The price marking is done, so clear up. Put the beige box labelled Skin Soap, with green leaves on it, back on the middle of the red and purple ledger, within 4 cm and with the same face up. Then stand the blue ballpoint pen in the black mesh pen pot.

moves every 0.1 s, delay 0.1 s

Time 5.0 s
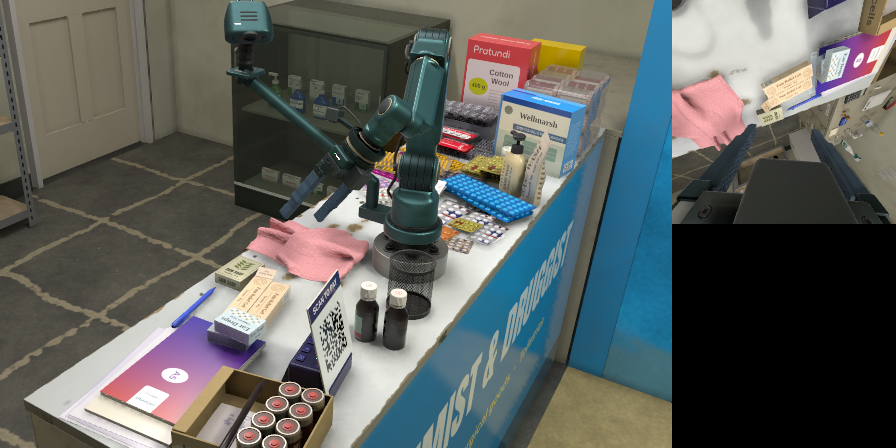C527 R495640521441580507438460432080

hold
R495499506497503499500
R487497516492507498500
R479500525483514495500
R476506530475521491500
R476514531470527488500
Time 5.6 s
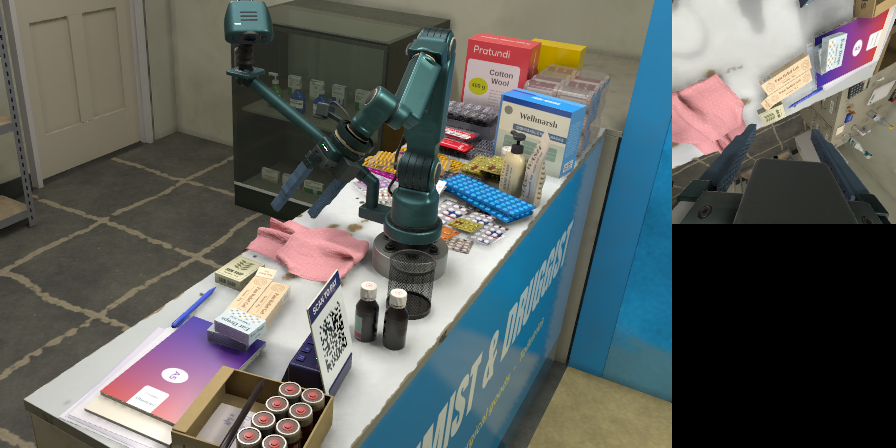C527 R489640527446584501428455447080

R476518530469530487500
R477522529469532486500
R477525527470533485500
R477528526471533483500
R478529523473533481500
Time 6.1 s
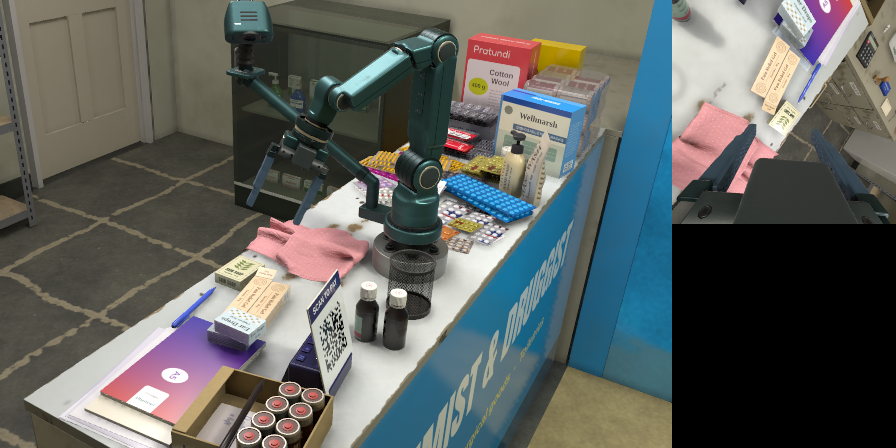C527 R480650539463591482407464505080

R480530521476532481500
R483530517478529481500
R485530514483524484500
R487530510488517488500
R490524507493510493500
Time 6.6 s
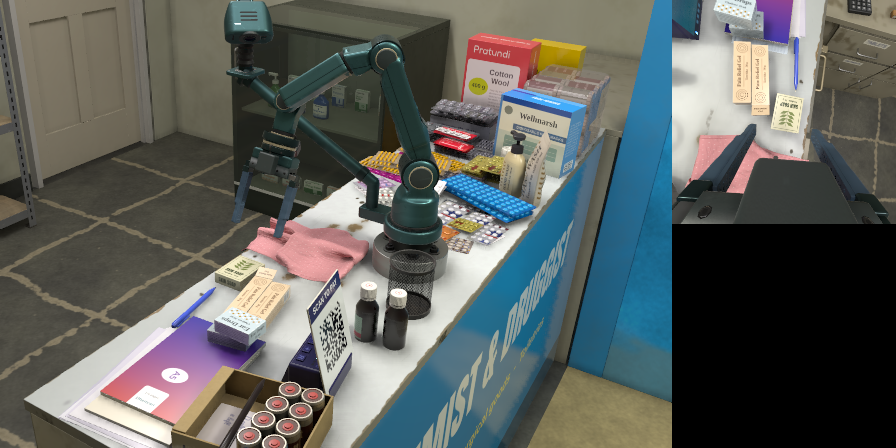C527 R472662546477591466412496548080

R495514504497505496500
hold
hold
hold
R499512497
R498524494
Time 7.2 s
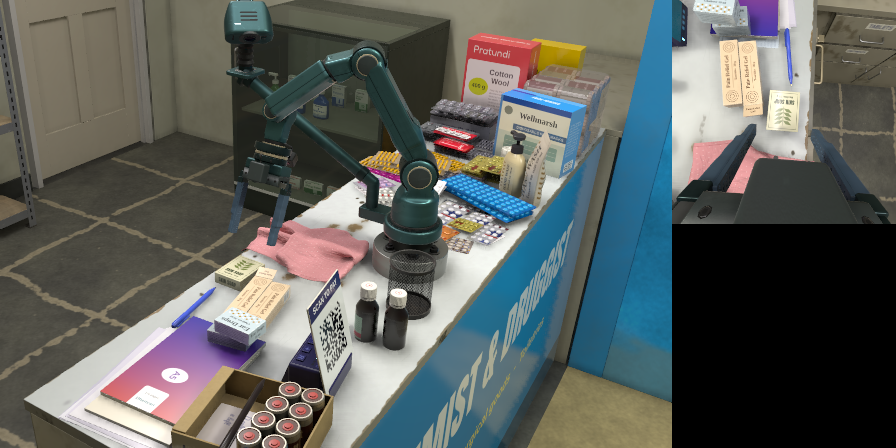C527 R471667547479591465415500552080

R498533493
R497533493
R497528495
R497521496
R498513497
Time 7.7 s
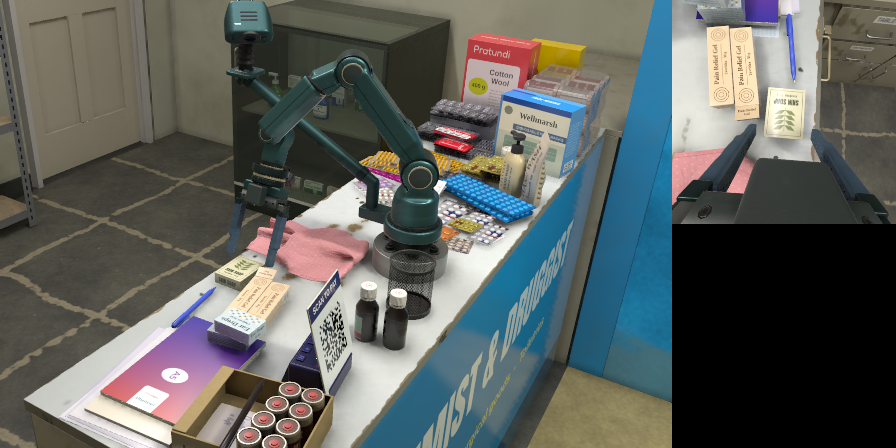C527 R470678544479591465414500552080

R499507498
hold
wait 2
R500500500500500500478
hold
hold
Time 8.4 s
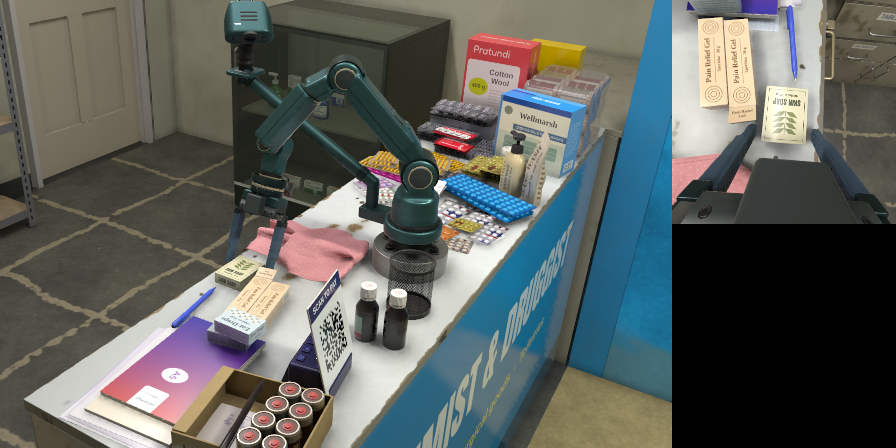C527 R469681544479591465414500552080

hold
hold
R500500500500500500497
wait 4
R501488503
R503476505
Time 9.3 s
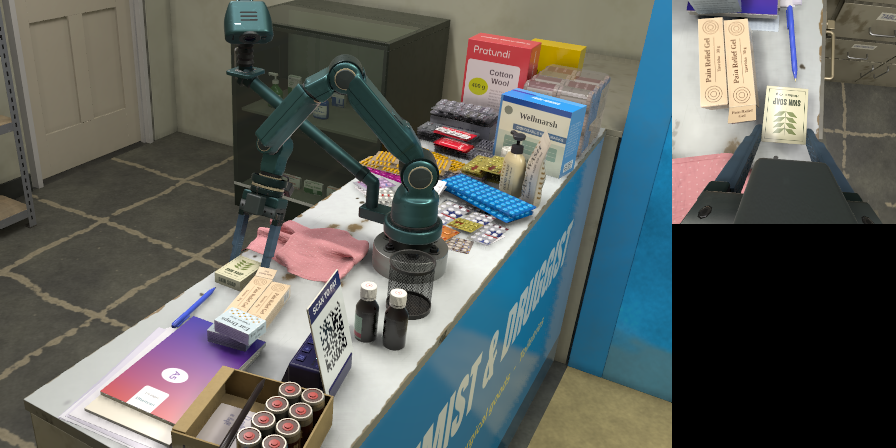C527 R469680544479591465414500552059

R505465508
R505463508
R504473506
hold
R501496501
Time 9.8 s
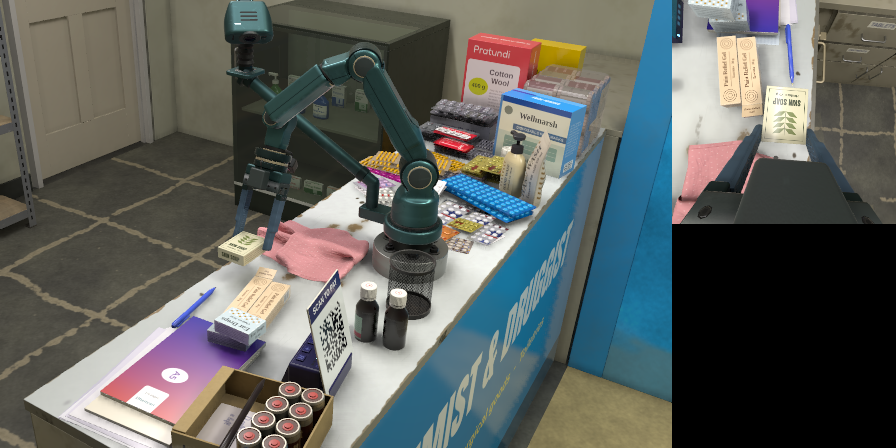C527 R471668546479591465414500552059

hold
hold
R497497486
R495495472500501500500
R492492455500503501500
R490490446500505501500
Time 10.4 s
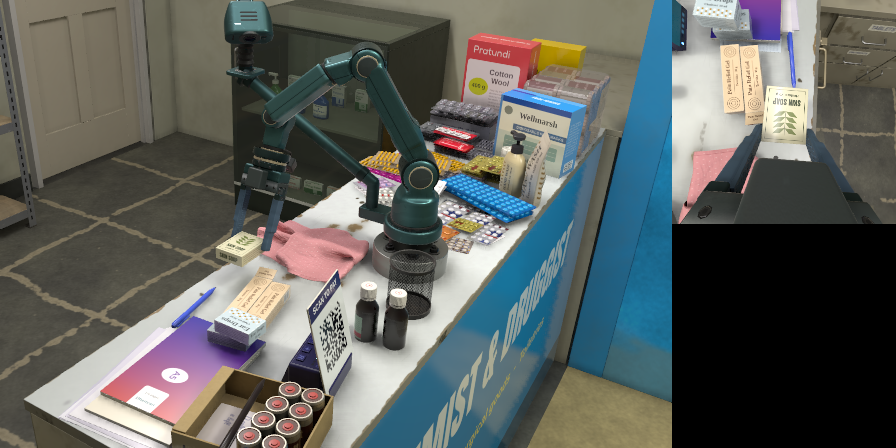C527 R470667539479592466415500553059

R489489439499506500500
R488488436499507500500
R488488435499507500500
R488488435499508500500
R488488435499508500500
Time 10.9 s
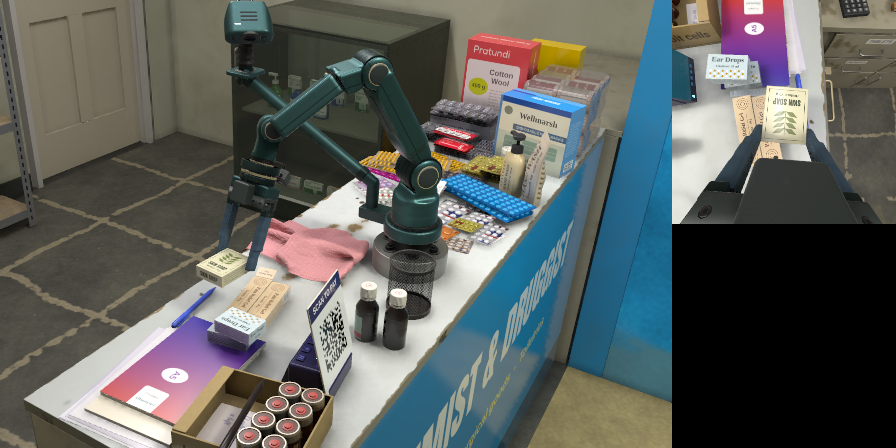C527 R466662513476592468420500561059

R488489435499508500500
R488491435499507501500
R488494435499507501500
R488501436499507501500
R488509439499507500500
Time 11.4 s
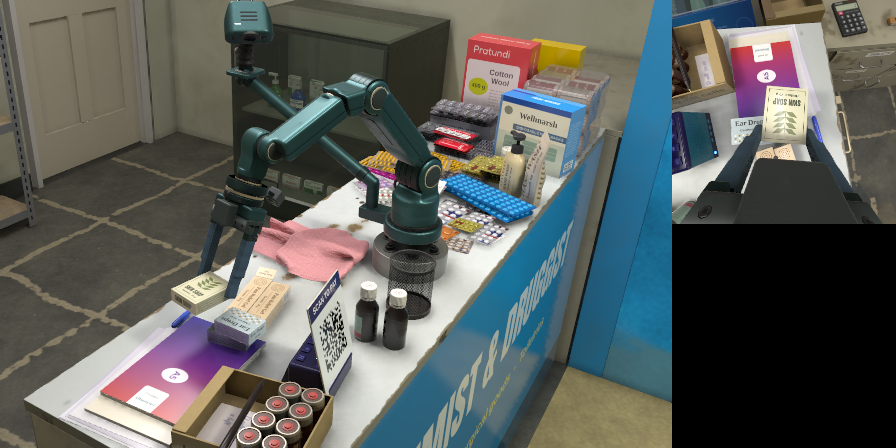C527 R461659486472591471428500569059

R491523452499505500500
R493534466499504500500
R496538482
R497536491
R499528497
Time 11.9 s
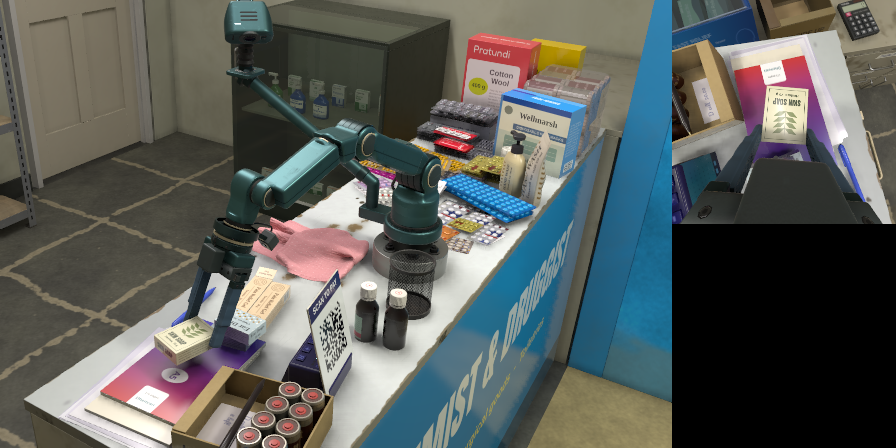C527 R459671472471591472432500573059

R499521499
R500513500
R500507500500500500518
hold
hold
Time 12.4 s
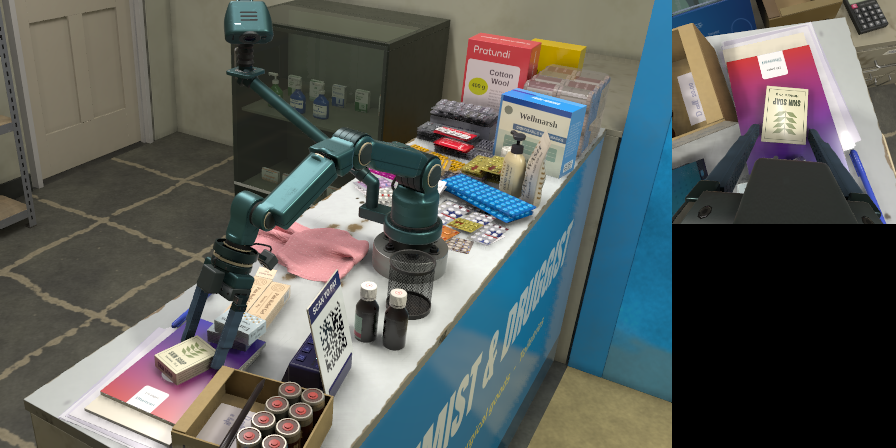C527 R459677471470591472431500573077

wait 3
R501487504
R501472509500499500500
R502457520499497501500
R502452532498494501491
R501457547497490502500
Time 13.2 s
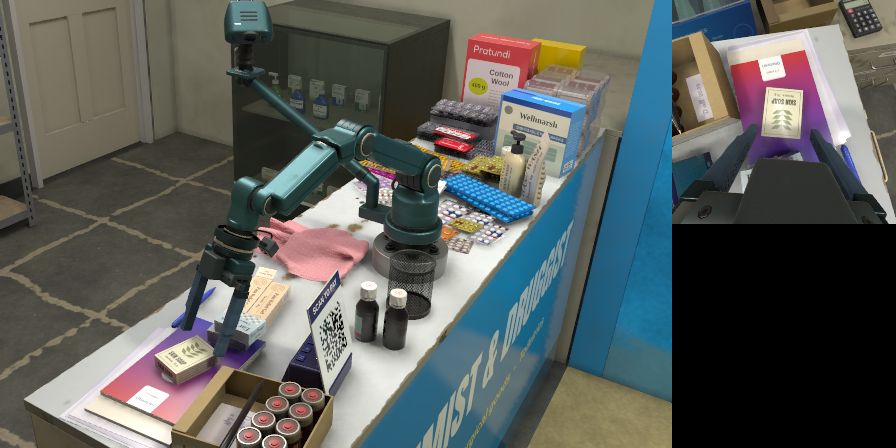C527 R459668475471591471430500572077

R500467557496486502474
R498481564495484503500
R497492567495483503460
R496503568495484504473
R495511567495484505496
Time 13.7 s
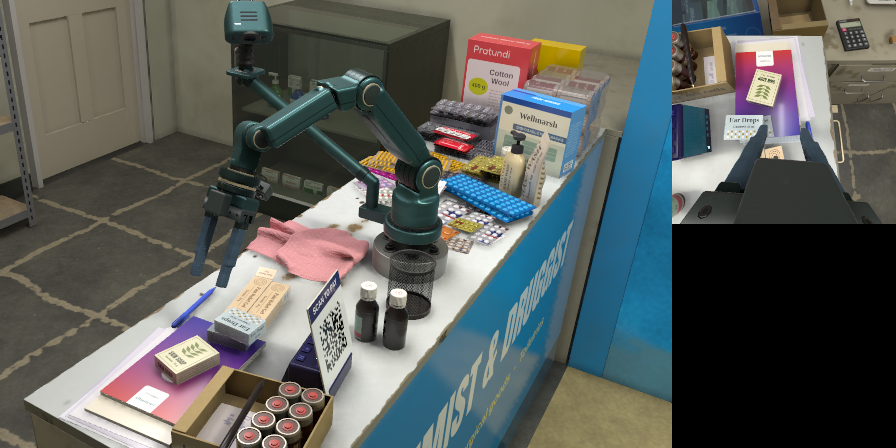C527 R458657500475588459417502556035

R494518561495486505500
R494523552496488504500
R494527539497491503500
R495526528499494502500
R496519516
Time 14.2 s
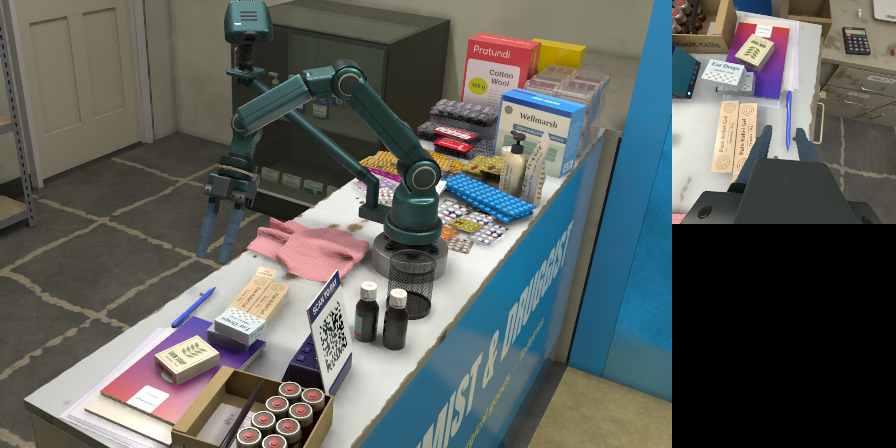C527 R456665522478583448408501540034

hold
hold
R500501500500500500500
hold
hold
hold
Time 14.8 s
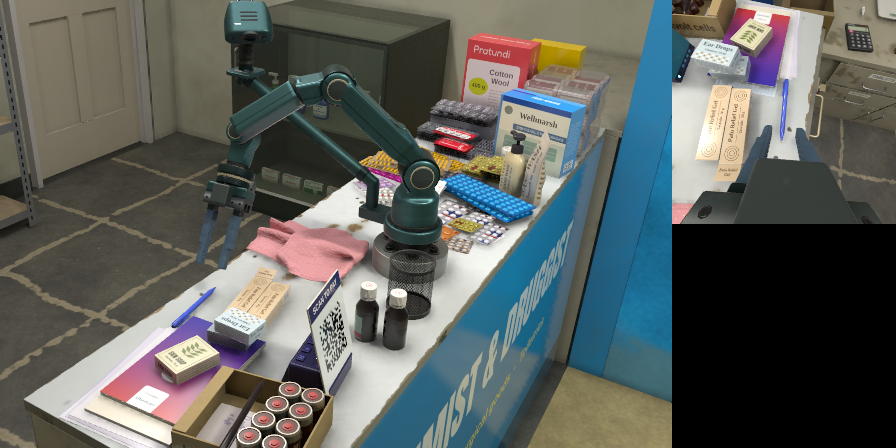C527 R455669525479583448408500538034

R499510498
R498519495
R498527493
R498527493
R498523494
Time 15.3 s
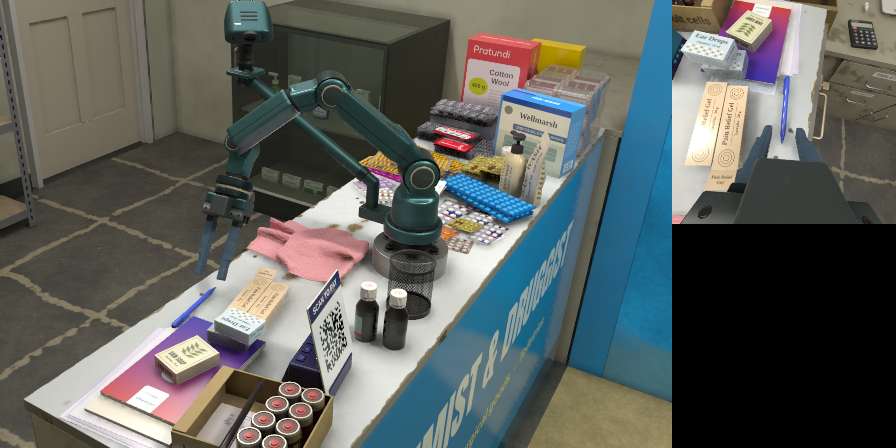C527 R454676523479583448408500538034

R498517495
R498511497
R499506498
hold
hold
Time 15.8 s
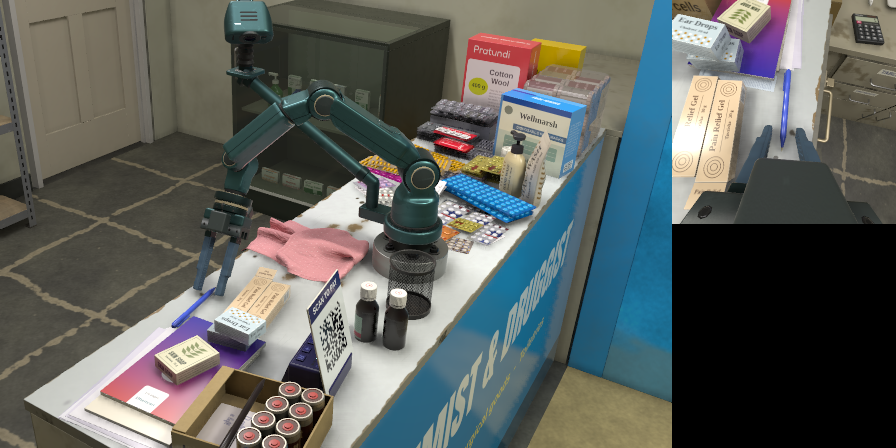C527 R454681522479583448408500538034

R500501500
R500501500500500500474
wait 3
R500500500500500500497
hold
hold
R501487500
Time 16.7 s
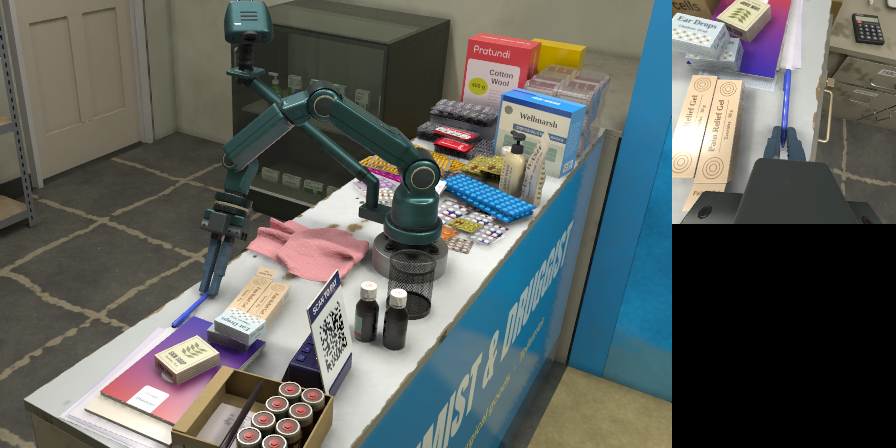C527 R454681522478583448408500538008

R503475500
R507464499
R510464499
R509474499
hold
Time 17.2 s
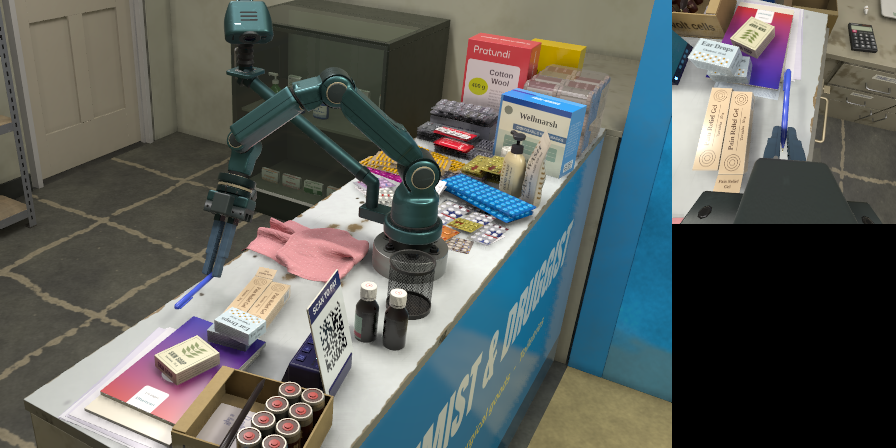C527 R456669521478583448408500538008

R502496500
R500499500
hold
hold
R510490498
R522479497500502498500
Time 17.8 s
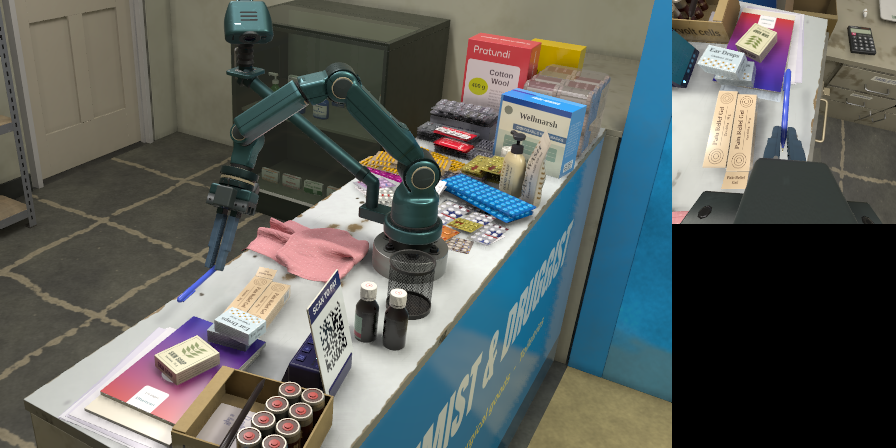C527 R457668521478583448408500538008

R538468494500507492500
R549463493500513484500
R558463492500521475500
R562465493500527469500
R564468493502531466500
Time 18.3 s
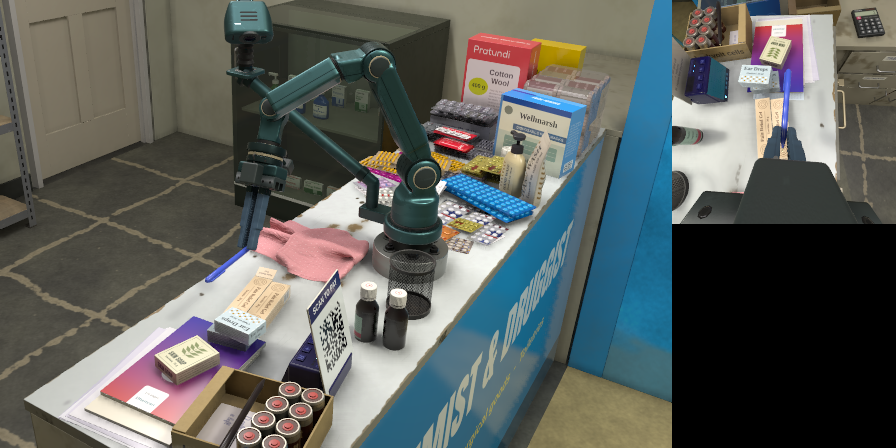C527 R477653519488587452420520557008

R565469493504532466500
R567471493506532466500
R567472493507533466500
R568473492509533467500
R568474492511534468500
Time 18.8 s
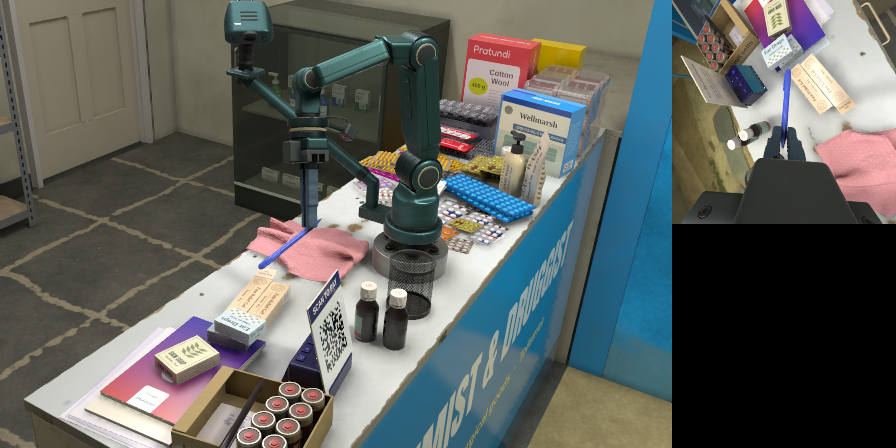C527 R504641516510591460470541586008

R569475492513534468500
R570476493514534469500
R570478492516533470500
R569479492517532471500
R565483492516527475500
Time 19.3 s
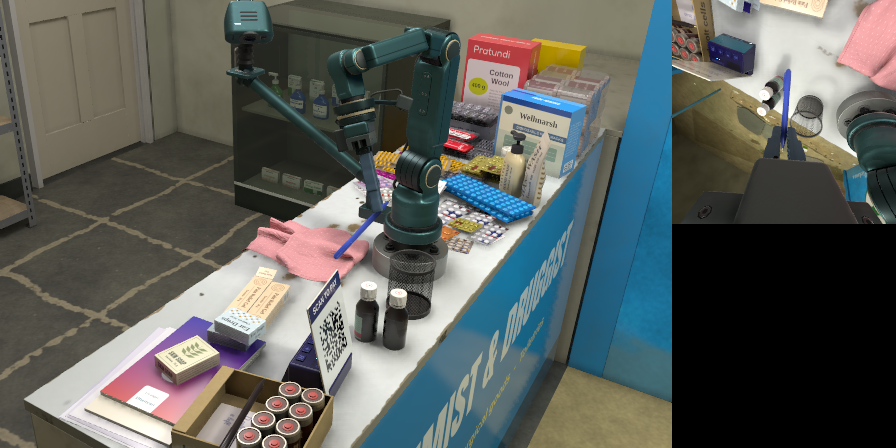C527 R536630513533590471534517592008

R560486493514522480500
R551492494509514486500
R541496495506508492500
R527499497502504495500
hold
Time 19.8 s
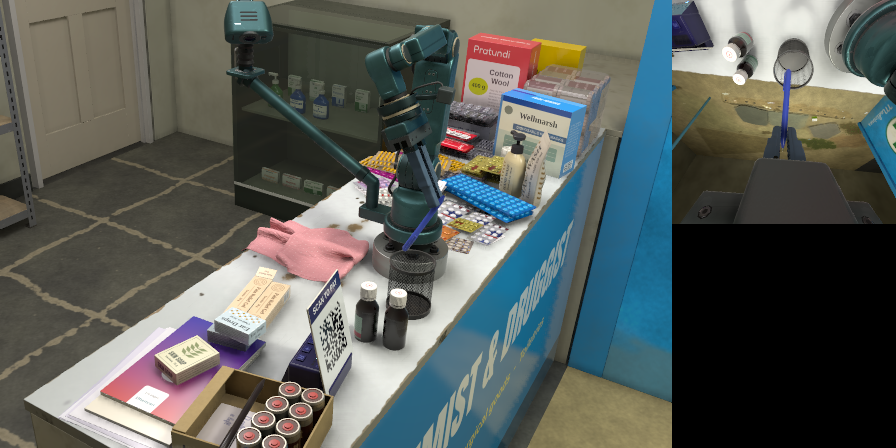C527 R553628512542587475551500586008

hold
hold
hold
R498511500
R496524501499500499500
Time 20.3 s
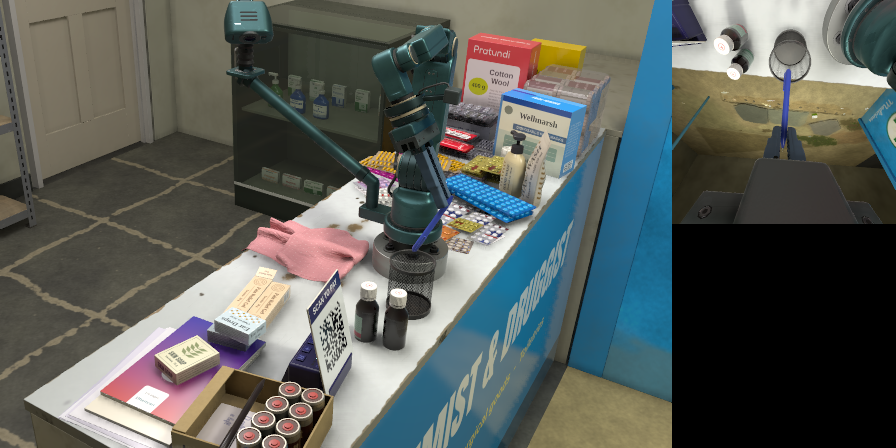C527 R554628512543587474551500586008

R495537503499500498500
R494542504498500497500
R494543504498500496500
R493542504498500497500
R494537504
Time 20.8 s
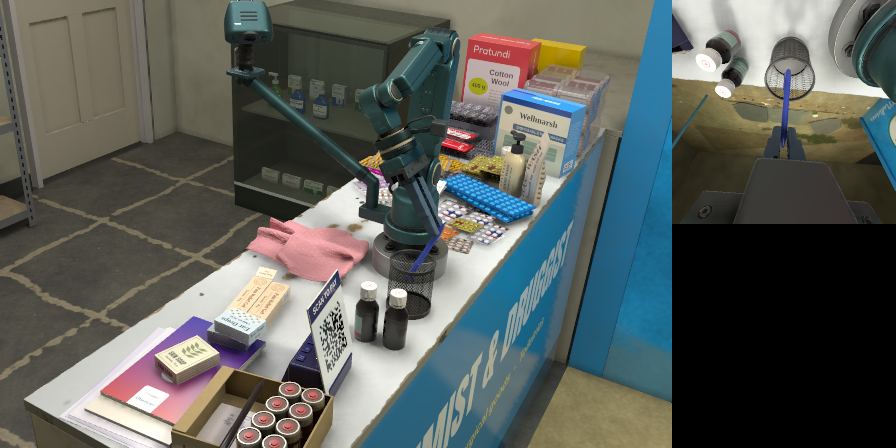C527 R552645513547584472551500586008

R495531504
R496523503500500500500
R497517502
R498510501
hold
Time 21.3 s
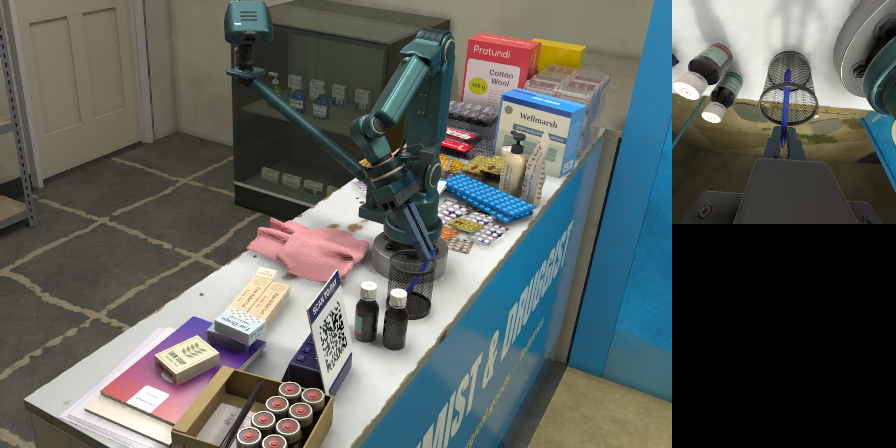C527 R550655514548583472551500586008

hold
hold
R500500500500500500517
hold
hold
hold
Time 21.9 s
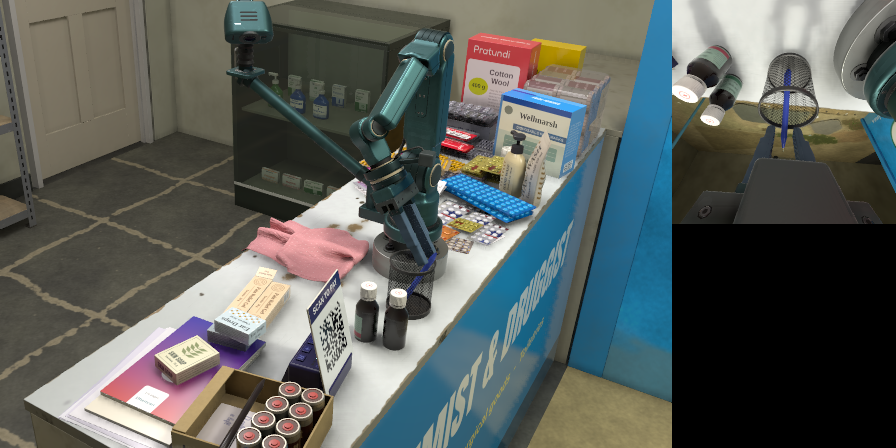C527 R550655514548583472551500586025

R499498500
R496490502
R493480504500500500512
R489468506501500502500
R488460507502500503520
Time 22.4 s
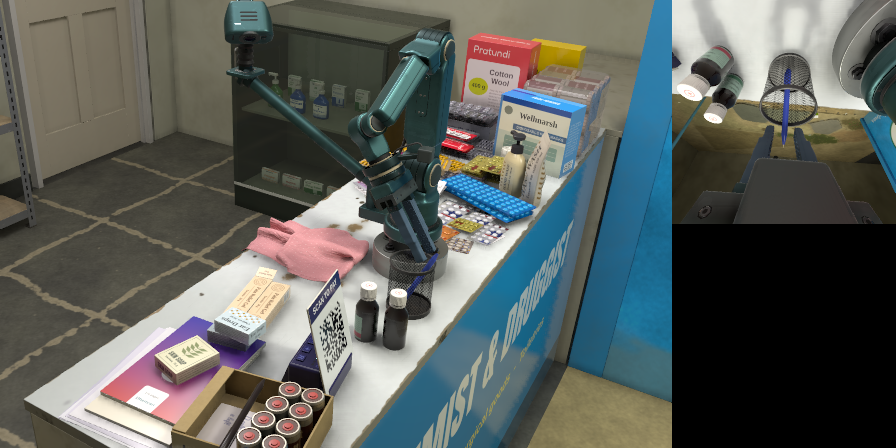C527 R549651515548583472551500586037

R488456508503500505500
R490456507503500505513
R493460506503500504500
R495466504502500503500
R497478502
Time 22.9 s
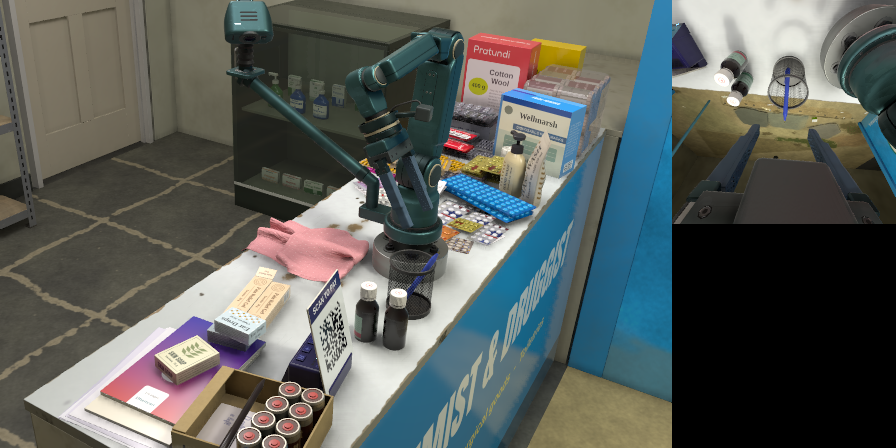C527 R544634517542587475551500586070

hold
R500497500
hold
hold
hold
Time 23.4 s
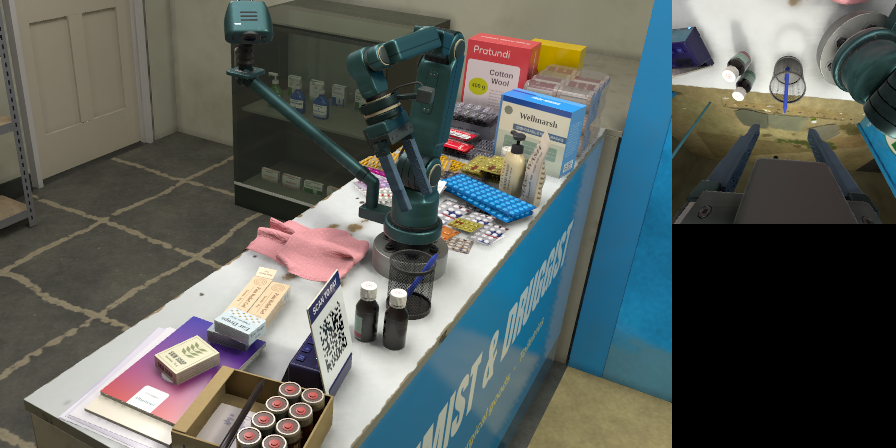C527 R544630518541588475551500586070

hold
hold
hold
hold
hold
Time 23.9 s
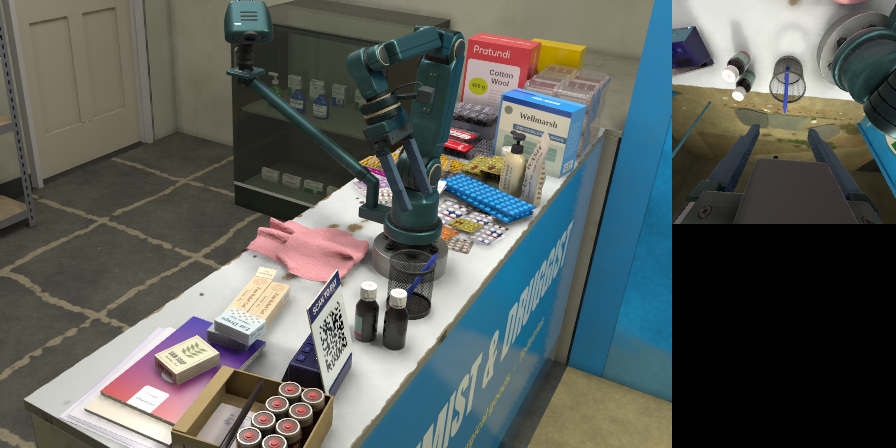C527 R544630518541588475551500586070

done
